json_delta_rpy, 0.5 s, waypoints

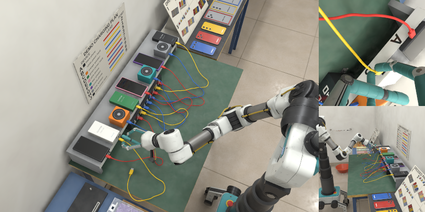R 658 72 118, 77 5 -63, 62 16 77, 36, tips 0 53 154, 8 8 198, -9 3 198. Base. Camera 223 572 1385, 25 -49 -83, -90 -44 -1

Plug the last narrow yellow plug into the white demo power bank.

{"arm": {"position": {"x": 5.9, "y": -1.1, "z": 1.4}, "rotation": {"roll": -1.3, "pitch": 0.3, "yaw": 1.8}, "grip": 0.12, "index": {"index_x": -8.6, "index_y": -3.3, "index_z": -3.1}, "middle": {"middle_x": 9.6, "middle_y": 0.0, "middle_z": -3.1}}, "base": {"forward": 0.1, "left": -0.1, "turn_left": 0.0}}
